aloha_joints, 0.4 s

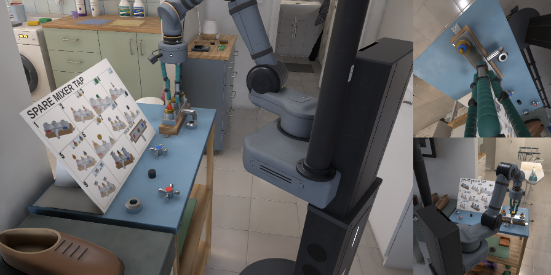R joints 9 -23 20 103 -19 68 46, 548 57 101, 0 0 -100, -77 -64 0, 29. Torso joints 736. Base. Camera -286 796 563, 58 -64 -50, -73 -68 2
[0.164, -0.408, 0.341, 1.799, -0.323, 1.178, 0.798, 0.23, 0.736, 0.000, 0.000, 0.000]

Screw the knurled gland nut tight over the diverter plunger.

[0.052, -0.246, 0.319, 1.834, -0.316, 1.157, 1.612, 0.19, 0.736, 0.000, 0.000, 0.000]
